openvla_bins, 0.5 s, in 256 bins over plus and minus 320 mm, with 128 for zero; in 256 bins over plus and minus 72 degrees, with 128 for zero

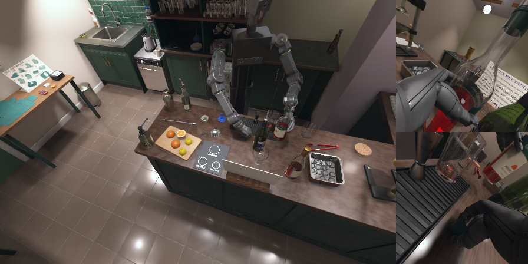R 349 25 1354, 10 61 79, 94 20 -28, 26, tips 13 15 105, 20 54 106, 6 54 105, -9 36 47, -18 35 43. L 524 -33 1146, -73 68 -1, -56 -59 57, 70, tips 12 4 104, 17 -83 106, 3 -74 106, -11 -76 103, -23 -79 90. Base. Camera 1141, -10 -61 -79

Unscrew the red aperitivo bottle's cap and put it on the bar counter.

129 131 131 127 128 128 36 128 128 128 128 128 128 128 128 128 128 128 128 128 128 128 128 128 128 128 128 128 175 128 128 128 128 128 128 128 128 128 128 128 128 128 128 128 128 128 128
